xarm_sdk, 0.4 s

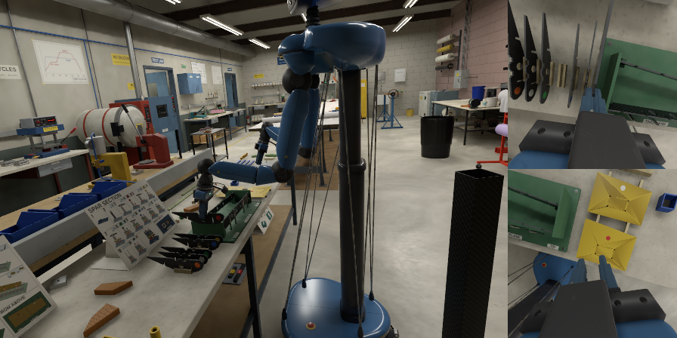R 423 -350 1002, 31 15 -94, 43 -90 0, 26. L 515 291 925, 21 1 -98, 0 -100 -1, 4. Base. Camera -81 1411 1434, 28 -93 -25, -96 -27 -9
right.set_servo_cartesian([423.1, -350.0, 1002.4, -179.9, -19.8, 25.4])
right.set_gripper_position(234)
left.set_servo_cartesian([515.3, 290.6, 925.5, -179.5, -11.9, 0.0])
left.set_gripper_position(32)
base.move(0.0, 0.0, 0.0)

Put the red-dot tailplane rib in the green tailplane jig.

right.set_servo_cartesian([423.1, -349.8, 1002.5, -179.9, -19.9, 25.4])
left.set_servo_cartesian([507.0, 206.3, 919.1, -179.9, -11.9, 0.0])
left.set_gripper_position(0)
base.move(0.0, 0.2, 0.0)
